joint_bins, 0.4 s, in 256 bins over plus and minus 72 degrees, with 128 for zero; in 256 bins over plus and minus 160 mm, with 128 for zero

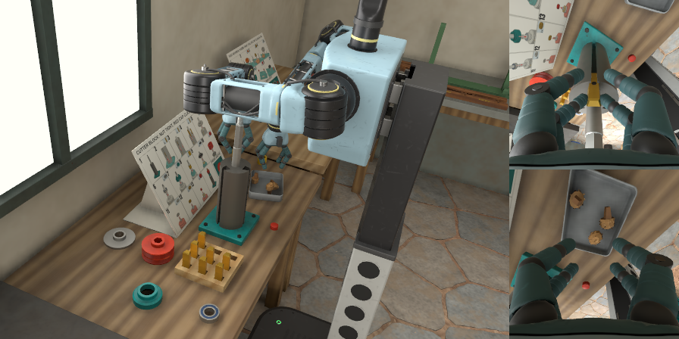R joints 77 65 -125 125 53 -57 -143, 295 -247 131, 0 0 -100, -81 -59 0, 44, tips 19 -30 131, 19 30 131, -19 30 131, -19 -30 131. L joints 83 0 -101 87 -92 86 -62, 365 -62 259, -8 12 -99, -86 -50 1, 23, tips 19 20 131, 19 -20 131, -19 -15 129, -19 15 129. Torso joints 811. Base. Camera -81 1073 954, 26 -80 -53, -92 -37 11

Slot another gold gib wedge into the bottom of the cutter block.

128 128 128 128 128 128 128 101 128 128 128 128 128 128 128 128 128 128 128 128 127 127 127 126 128 128 127 53 128 128 128 128 128 128 128 128 128 128 128 128 128 128 128 128
